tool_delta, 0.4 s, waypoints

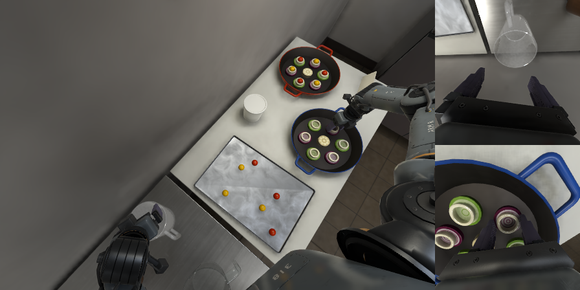R 572 861 429, 0 100 0, 98 0 18, 52. L -219 603 5, -24 91 34, -82 0 -58, 94. Base. Head -35 69. Camera 1894, 0 93 37, 100 0 0

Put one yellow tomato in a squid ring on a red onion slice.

R470455459500500500482 L500500500 B500500500 E501500
